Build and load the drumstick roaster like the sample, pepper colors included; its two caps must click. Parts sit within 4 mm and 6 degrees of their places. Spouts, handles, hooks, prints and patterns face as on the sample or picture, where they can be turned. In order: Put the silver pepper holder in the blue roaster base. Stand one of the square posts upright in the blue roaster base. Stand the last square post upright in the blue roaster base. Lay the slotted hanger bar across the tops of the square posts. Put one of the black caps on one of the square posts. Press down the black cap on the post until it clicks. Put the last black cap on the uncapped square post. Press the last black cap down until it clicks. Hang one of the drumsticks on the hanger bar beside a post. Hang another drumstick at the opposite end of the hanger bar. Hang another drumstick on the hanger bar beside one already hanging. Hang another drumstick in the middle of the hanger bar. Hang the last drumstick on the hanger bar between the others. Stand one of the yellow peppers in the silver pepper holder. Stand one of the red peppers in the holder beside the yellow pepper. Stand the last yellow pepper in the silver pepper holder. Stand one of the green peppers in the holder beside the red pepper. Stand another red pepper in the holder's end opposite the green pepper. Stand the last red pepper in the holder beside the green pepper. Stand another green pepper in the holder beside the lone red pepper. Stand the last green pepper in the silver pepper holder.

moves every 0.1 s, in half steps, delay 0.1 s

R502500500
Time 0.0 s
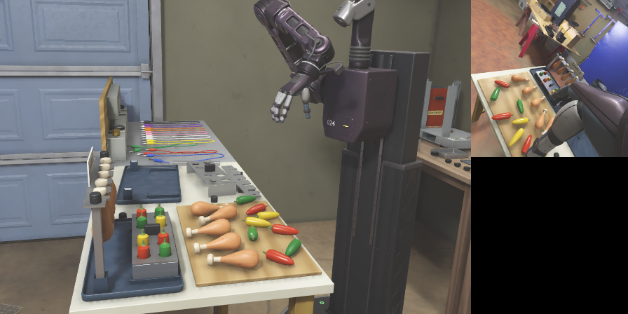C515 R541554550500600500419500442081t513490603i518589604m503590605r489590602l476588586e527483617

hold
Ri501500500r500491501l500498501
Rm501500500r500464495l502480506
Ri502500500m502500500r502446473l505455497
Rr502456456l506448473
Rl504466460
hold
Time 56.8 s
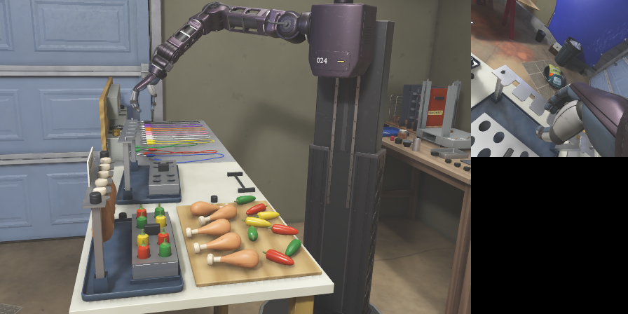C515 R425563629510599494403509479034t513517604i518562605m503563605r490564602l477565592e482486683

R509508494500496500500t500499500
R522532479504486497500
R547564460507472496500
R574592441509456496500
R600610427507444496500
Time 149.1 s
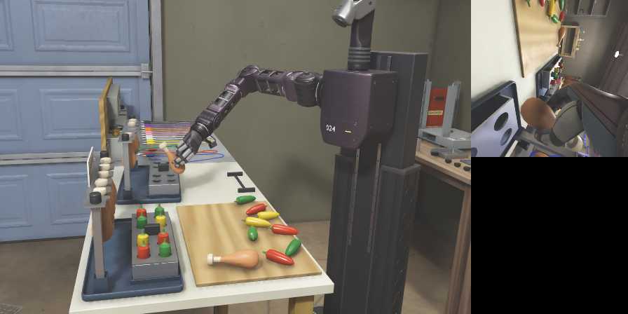C515 R452602607420557481523500403034t513514604i520562605m505558605r492535548l482535543e519545683

R458494557493512536500e549568521
R450492565492514542500t499510498m500496499r500501499e545574513
R439490575493516548500e542580504
R445492564494514544500
R461494540498508529500
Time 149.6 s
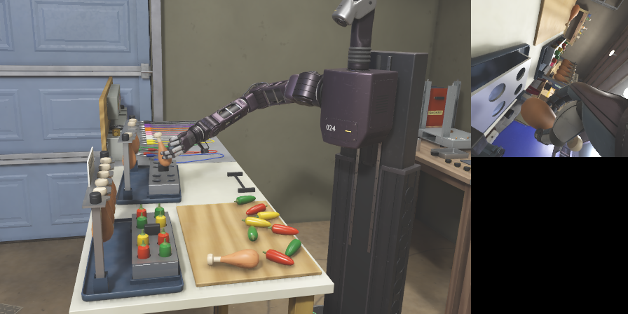C515 R437599626403521490510500401034t512514604i520562605m505558605r492536547l482535543e530563686

R470494522500506518500
R476494515498502513500e476482494
R475494517498504513500e454442493
R472496522501506514500e442426487
R463496519501508514500e436440474
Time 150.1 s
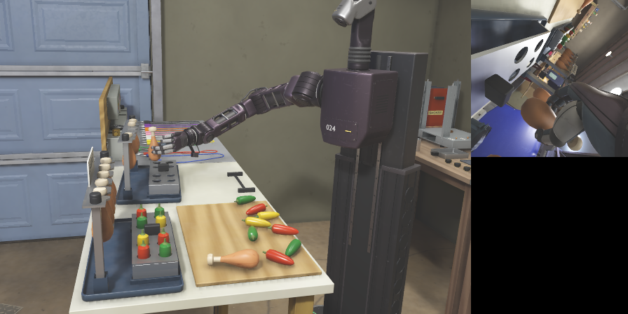C515 R431598631401509492508499400034t512514604i520562605m505558605r492536547l482535543e523557684

R458496512500506510500e436452466
R462496503e442468465
R479498498e471484479
R495498497
hold
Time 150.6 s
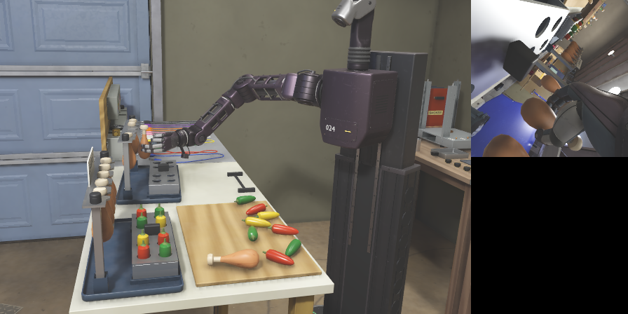C515 R423597633400504495505500400034t512514604i520562605m505558605r492536547l482535543e513550678

hold
hold
hold
R489494496
R476492494500500498500
R468492492
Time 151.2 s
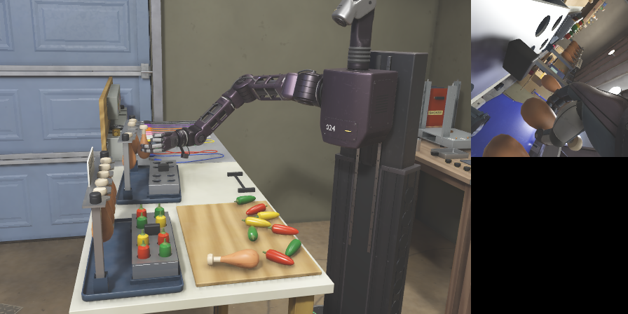C515 R422597633400504495505500400034t512514604i520562605m505558605r492536547l482535543e511550677

R466496492500500498500
R468498494
R472500493
R481502496e479498476
R491506496e486502482
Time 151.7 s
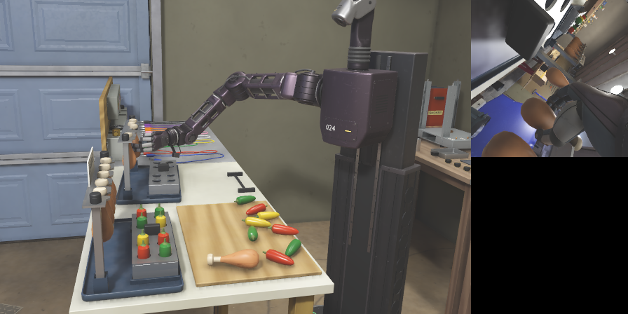C515 R414597632400505495505499400034t512514604i520562605m505558605r492536547l482535543e504547670

R498504498e494504491
Re497502494
hold
hold
hold
